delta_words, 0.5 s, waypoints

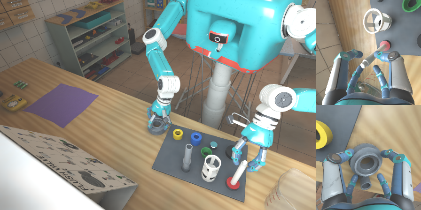R -25 636 552, -25 97 -3, -76 -17 63, 77, tips 0 -50 123, 45 0 123, 0 41 122, -47 0 123. L 245 521 281, -32 83 -45, -23 39 89, 39, tips 0 26 123, 26 0 122, 0 -26 122, -25 0 123. Camera 677, -2 69 72, 100 3 0

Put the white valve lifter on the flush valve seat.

R left 72 up 74 away 9 tipnear 6 ccw 6 tipleft 4 open 4t500502500i503500500m500506501r500500500 L left 1 down 9 near 3 tipaway 0 open 5t500502501i503500501m500497501r497500501
